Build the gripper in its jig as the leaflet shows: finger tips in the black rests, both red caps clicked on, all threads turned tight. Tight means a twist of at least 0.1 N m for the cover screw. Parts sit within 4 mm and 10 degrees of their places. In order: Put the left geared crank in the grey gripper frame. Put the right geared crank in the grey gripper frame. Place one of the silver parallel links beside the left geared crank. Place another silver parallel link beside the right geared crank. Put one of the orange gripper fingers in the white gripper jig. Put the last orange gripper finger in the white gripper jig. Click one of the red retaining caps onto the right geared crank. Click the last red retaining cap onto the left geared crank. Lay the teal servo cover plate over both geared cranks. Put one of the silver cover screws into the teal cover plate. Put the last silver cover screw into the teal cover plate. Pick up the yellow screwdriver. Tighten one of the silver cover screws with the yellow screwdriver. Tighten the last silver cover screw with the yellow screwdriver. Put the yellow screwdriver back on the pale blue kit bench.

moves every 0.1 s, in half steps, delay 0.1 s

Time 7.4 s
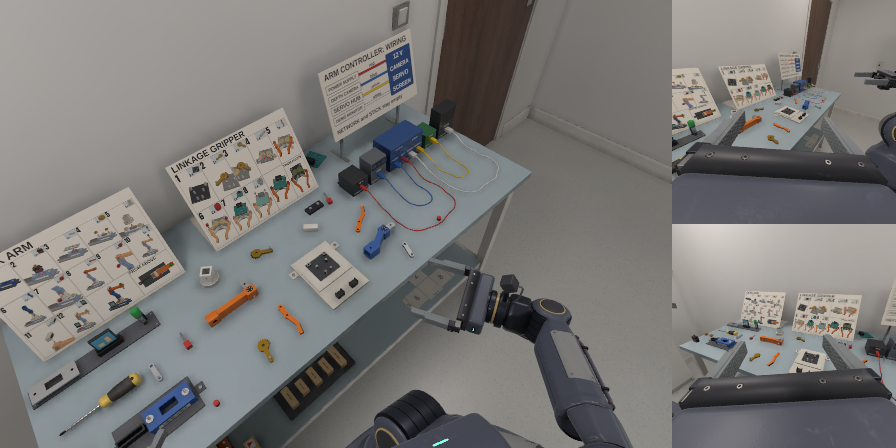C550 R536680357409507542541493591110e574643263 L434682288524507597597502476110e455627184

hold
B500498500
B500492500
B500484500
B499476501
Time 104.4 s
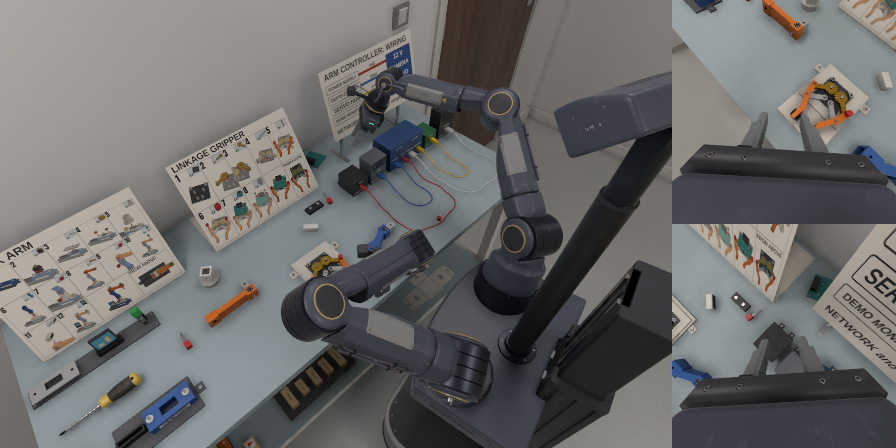C550 R506709514453588501502500600041e602660475 L499727385436577506510500600046e486652330

hold
B500499497
B500497490
B499493479
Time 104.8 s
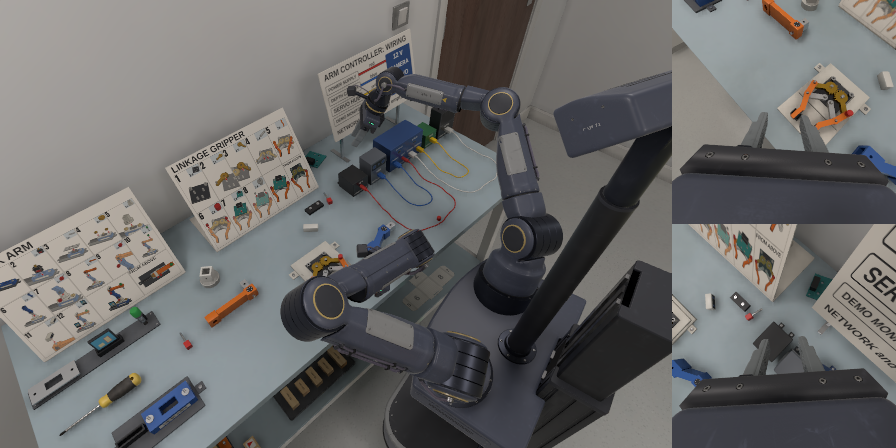C550 R506709515453588501503500600041e602660475 L499727386436577507510500599046e486652330

L503498500 B499489467
B499486455
B499483446
B498481438
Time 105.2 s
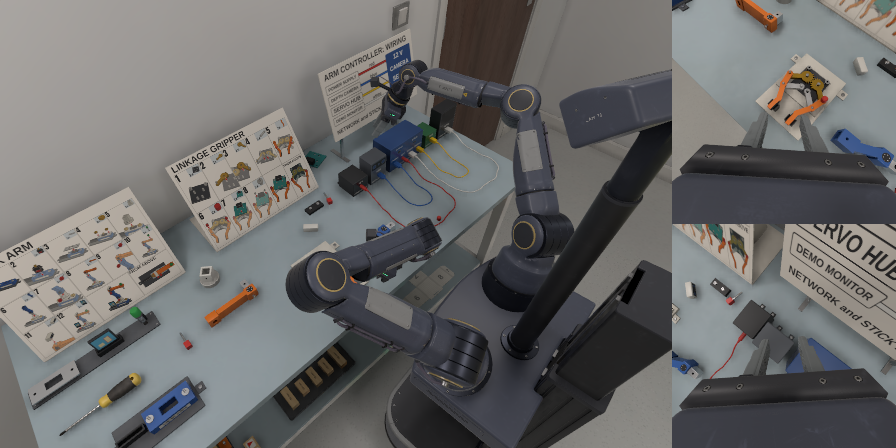C550 R527709527454588506514500599041e616660477 L506727400437577513521500598046e487652344

B497478430
B497477425
B497476422
B497475419
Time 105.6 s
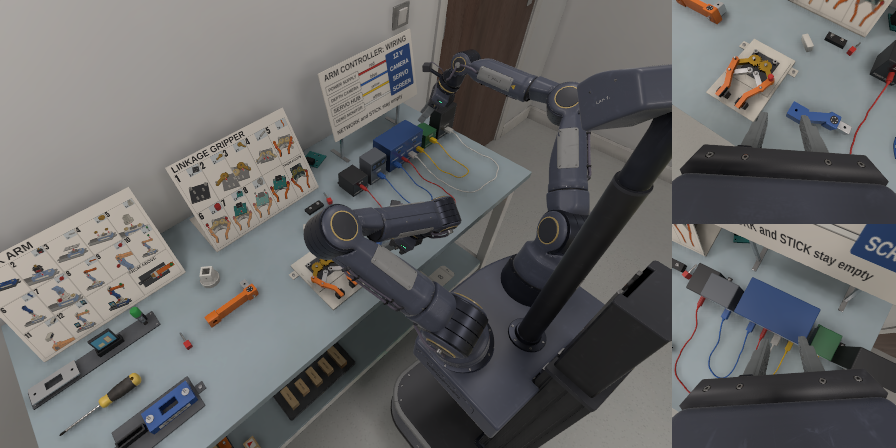C550 R571709543456588515534500594041e646660476 L524727424441577526541500591046e493652371

B497475420
B497475420
B497476425
B497478430
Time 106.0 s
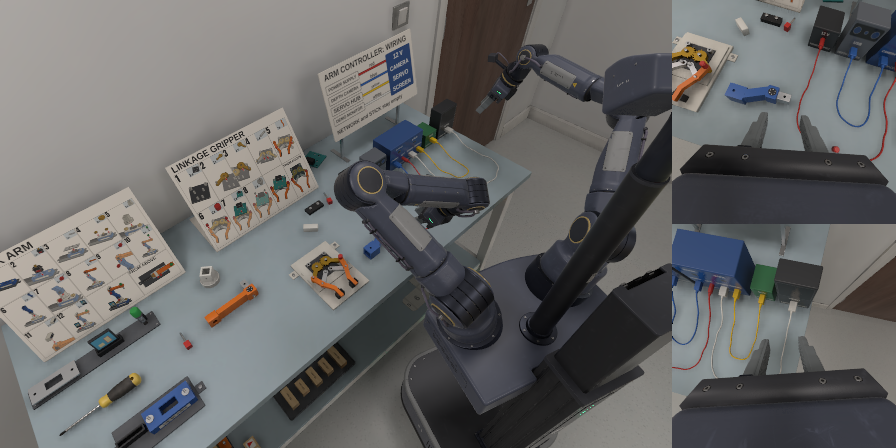C550 R623709551460588525554501584041e680660468 L550727445449577539560500580046e507652402

B497480435
B498483444
B499486454
B499489464
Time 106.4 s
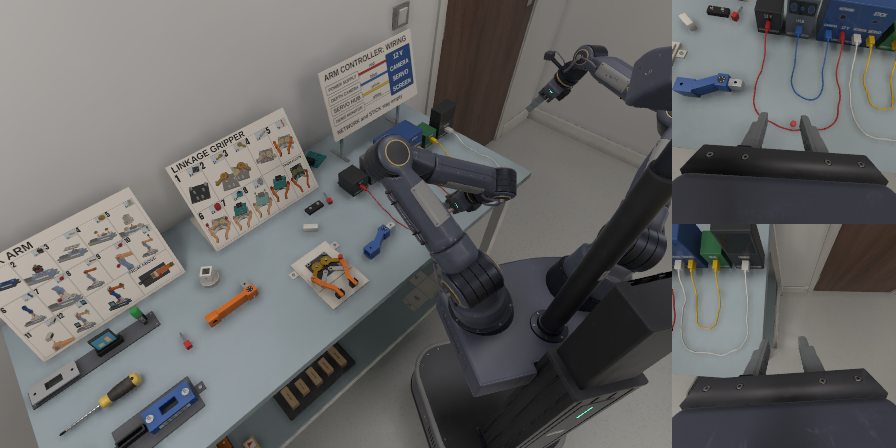C550 R663709548465588532568501573041e706660456 L572727457456577547574500568046e524652423

B499492476
B500496488
hold
hold
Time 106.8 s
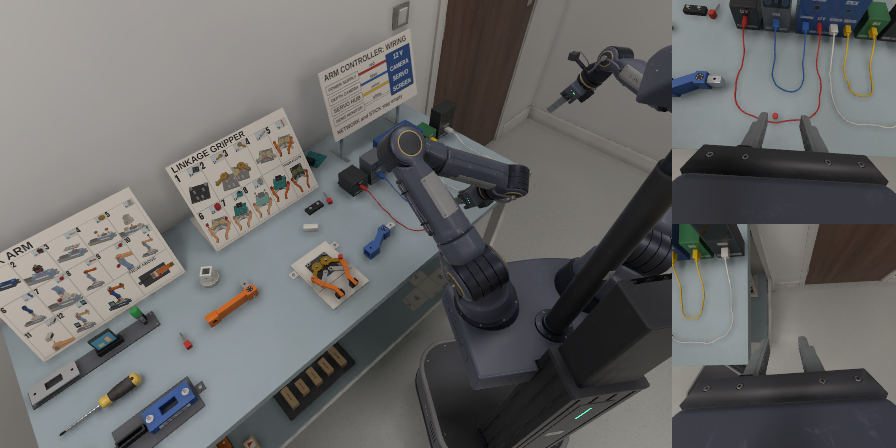C550 R677709546467588534573501569041e716660450 L580727460459577550578500563046e532652431

hold
hold
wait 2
L497502497
L490510495500498500500e493514507
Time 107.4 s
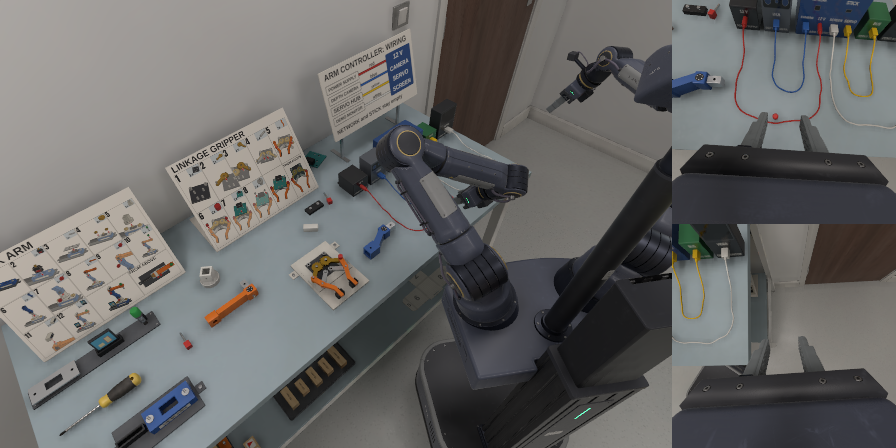C550 R676709546468588534573500569041e716660450 L580727461460577550578500563046e531652431

L482524492500496500500e487528515
L480526491500496500500e485532517
L487516493e491522511
hold
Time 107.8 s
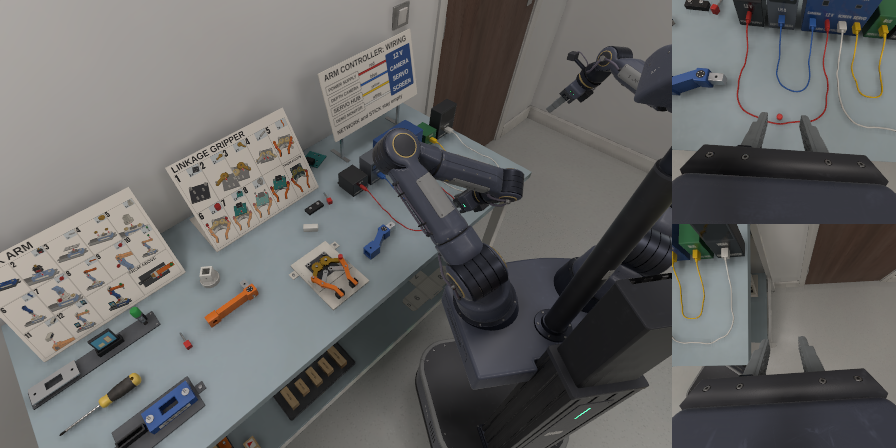C550 R676709546468588534573500569041e716660450 L577731460458577549576500565046e529657433

hold
hold
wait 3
L496500498500508500500
L494500500500518500500
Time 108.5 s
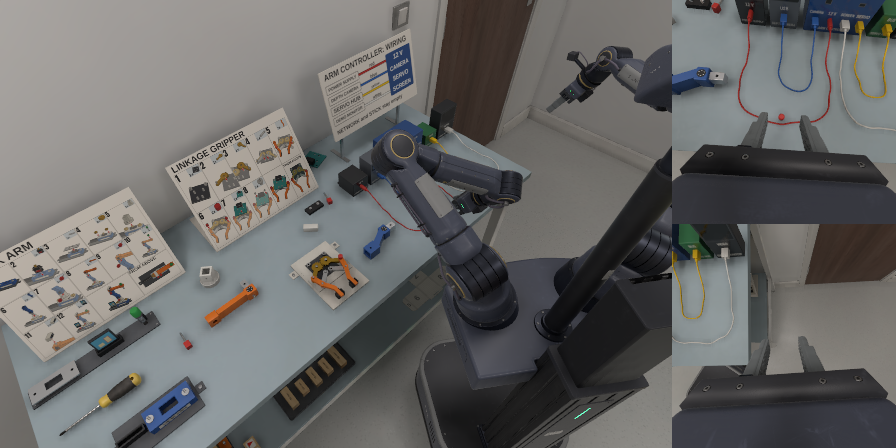C550 R676709546468588534573500569041e716660450 L577732459458577549576500565046e529658434

L490498498501526499500
L489498500501532499500
L486500500500536500500e446506443
L487500501500538500500e442510436
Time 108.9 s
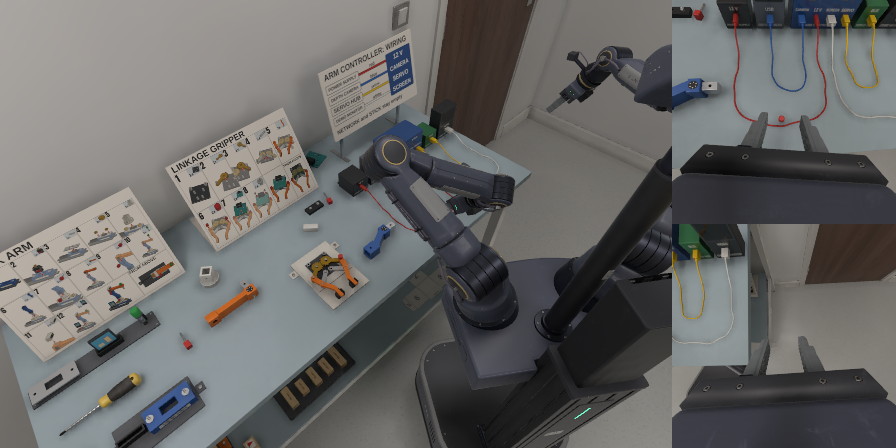C550 R676709546467588534573500569041e716660450 L575732460468577555586500551046e522657426

L489500500500538500500e443512428
L487500498500538500500e445514422
L489502497500538500500e446520419
L487502498501538499500e447526412
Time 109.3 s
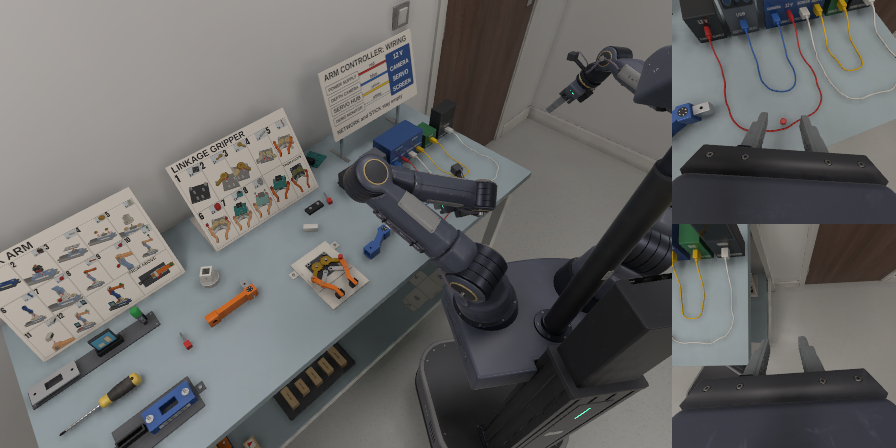C550 R676709546467588534573501569041e716660450 L573732460484577562597500525046e510659412

L490504498501538499500e451534414
L489504497500540500500e456538413
L489504497500540500500
L489504497501538501500
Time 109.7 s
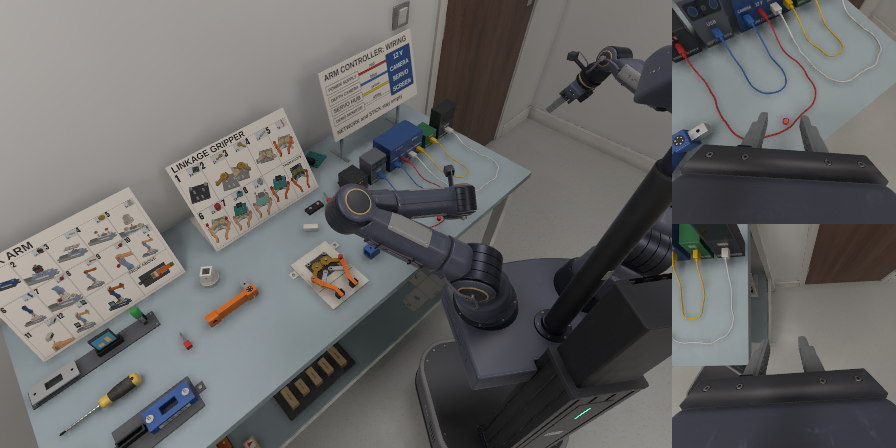C550 R676709546467588534573500569041e716660450 L570733460501577564600500498046e500665394

L492508497503538500500
L493510496500538500500
L493512496500538500500e486536447
L493510496500538500500e488538459
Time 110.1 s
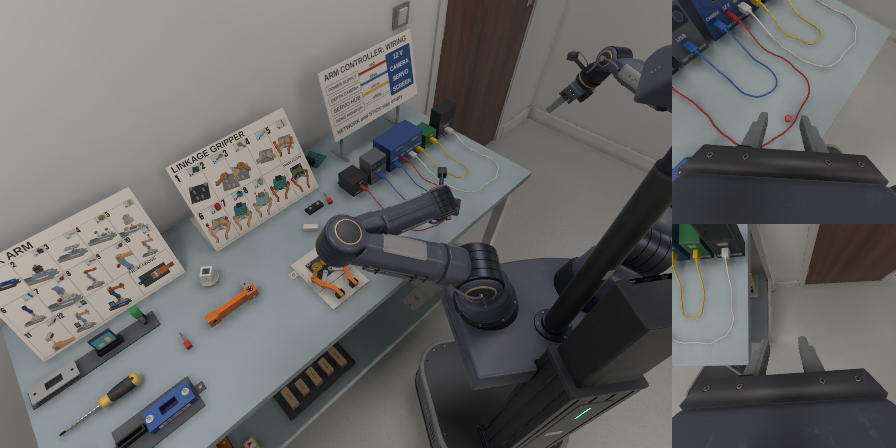C550 R676709546468588534573500569041e716660450 L568735459519577561595500470046e496672379

L496514496500540500500
L499514496500538500500
L500514494501534499500
L503512494501530499500
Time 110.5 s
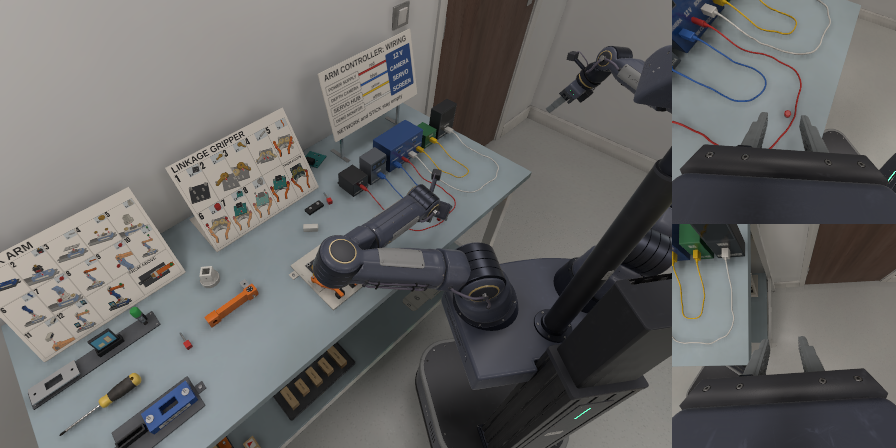C550 R676709546468588534573500569041e716660450 L567738459535577554584500445046e493680372

L503516494501522501500
L502520496500514503500
hold
L500504497500502500500
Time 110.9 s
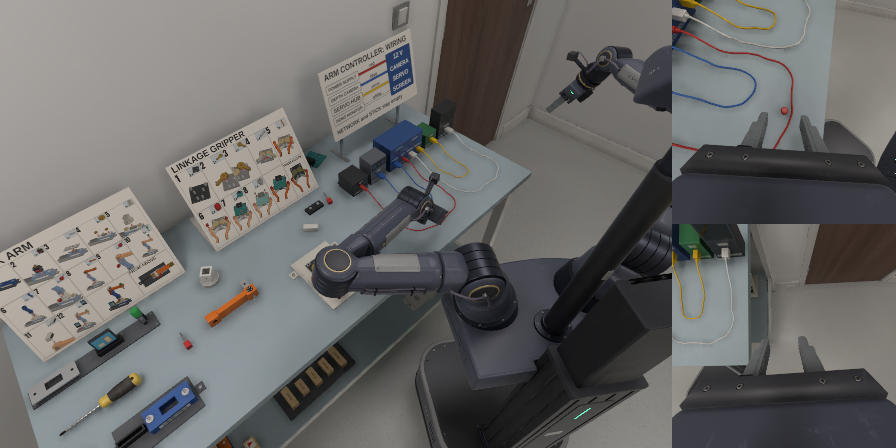C550 R676709546468588534573500569041e716660450 L568741458544576548574500432046e491687371

hold
hold
hold
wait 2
L510512507500500500484
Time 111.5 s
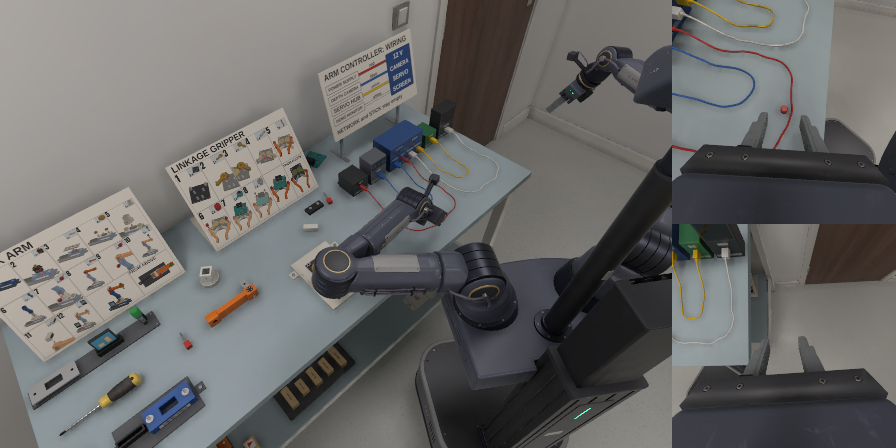C550 R676709546468588534573500569041e716660450 L568742458544576547573500432046e491688371

L519526517500502500500
L523534525
L523536522
L519532517e499524548
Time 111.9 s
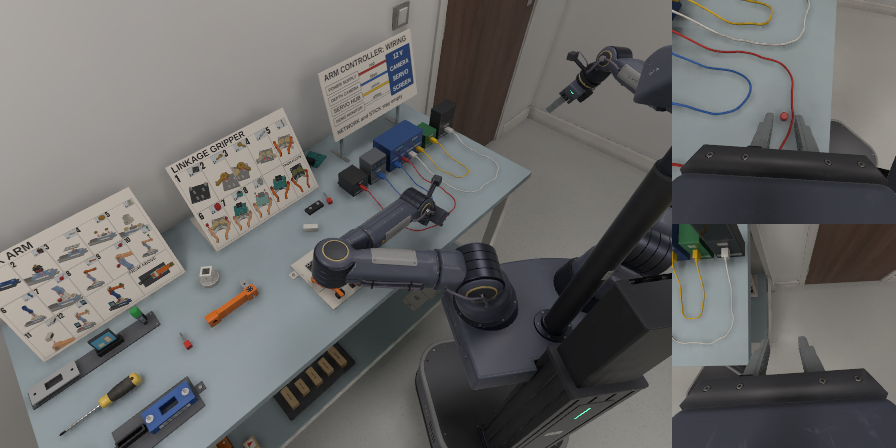C550 R676709546468588534573500569041e716660450 L571748462545576547572500431030e490689379

L514522512
L507510504
L503504500
hold
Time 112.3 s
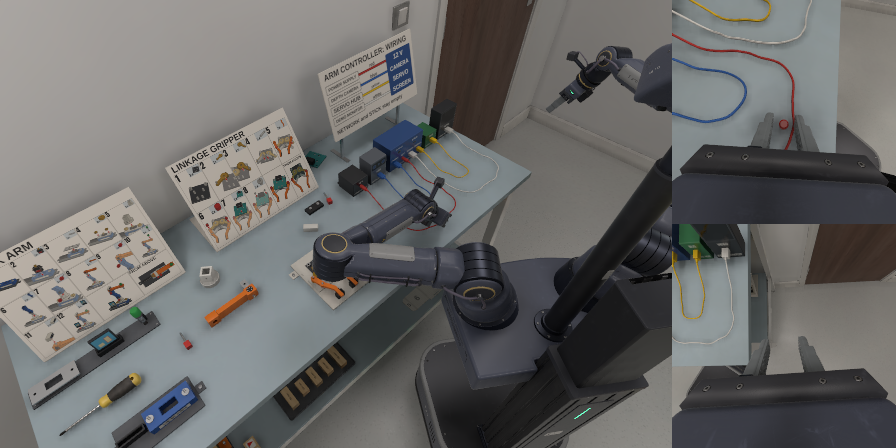C550 R676709546468588534573500569041e716659450 L574751464545576547572500431030e490693386

hold
L501502499499500501470
hold
hold
hold
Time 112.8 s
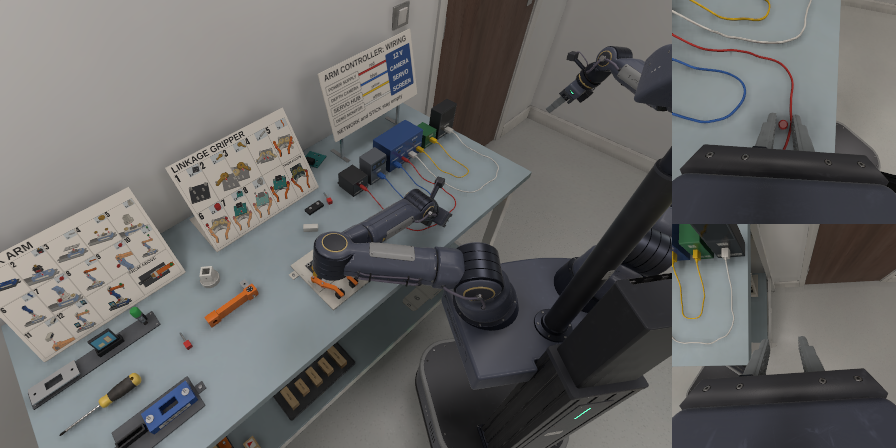C550 R676709546468588534573500569041e716659450 L574751464545577546572499431015e490693386

hold
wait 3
L497492500
L496478501501498501500
L491454503500488500500
